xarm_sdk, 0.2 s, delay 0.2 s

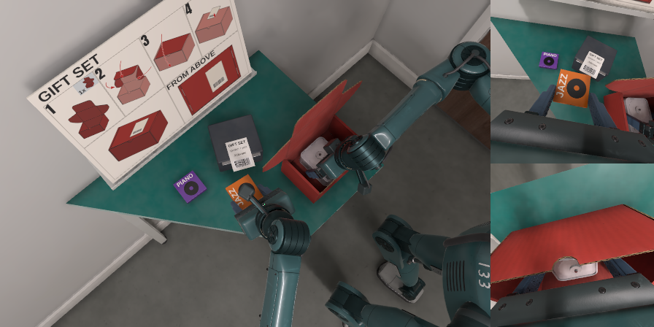R 471 -54 38, 34 -5 -94, 15 99 0, 97. L 543 172 150, 61 -20 -77, -31 -95 0, 61. Base. Camera 398 347 1045, 21 -25 -94, -78 -63 -1
right.set_servo_cartesian([470.9, -53.8, 38.1, 179.8, 20.4, 171.3])
right.set_gripper_position(753)
left.set_servo_cartesian([543.5, 171.9, 149.6, -179.9, -39.7, -18.2])
left.set_gripper_position(475)
base.move(0.0, 0.0, 0.0)

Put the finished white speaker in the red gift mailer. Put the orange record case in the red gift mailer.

right.set_servo_cartesian([471.0, -53.1, 74.8, 179.7, 20.4, 171.3])
left.set_servo_cartesian([505.8, 163.9, 150.0, -176.1, -38.0, -18.5])
left.set_gripper_position(400)
